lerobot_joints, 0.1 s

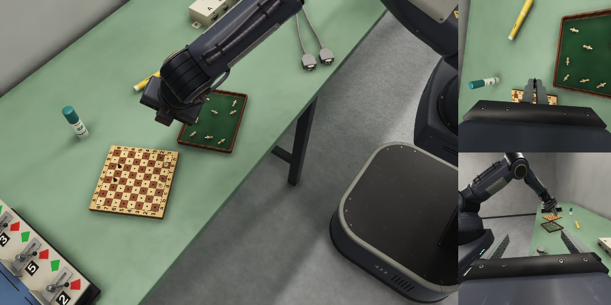R joints 15 45 3 99 60 79 38, 454 -63 215, -9 99 -7, 100 8 -2, 110. L joints 1 64 -72 73 84 57 28, 591 511 81, 48 -2 -87, -82 -35 -45, 5. Torso joints 524. Camera 134 809 755, 36 -39 -85, -79 -61 -5
{"right_j1.pos": 15.1, "right_j2.pos": 44.7, "right_j3.pos": 3.2, "right_j4.pos": 99.4, "right_j5.pos": 60.1, "right_j6.pos": 79.0, "right_j7.pos": 38.1, "right_grip.pos": 100, "left_j1.pos": 1.3, "left_j2.pos": 63.8, "left_j3.pos": -72.5, "left_j4.pos": 72.6, "left_j5.pos": 83.8, "left_j6.pos": 56.8, "left_j7.pos": 28.3, "left_grip.pos": 5, "t1.pos": 524.2}

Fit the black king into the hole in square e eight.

{"right_j1.pos": 15.1, "right_j2.pos": 44.7, "right_j3.pos": 3.2, "right_j4.pos": 99.5, "right_j5.pos": 60.1, "right_j6.pos": 79.1, "right_j7.pos": 38.1, "right_grip.pos": 100, "left_j1.pos": 1.8, "left_j2.pos": 68.2, "left_j3.pos": -77.7, "left_j4.pos": 65.4, "left_j5.pos": 77.1, "left_j6.pos": 52.3, "left_j7.pos": 26.9, "left_grip.pos": 3, "t1.pos": 524.1}
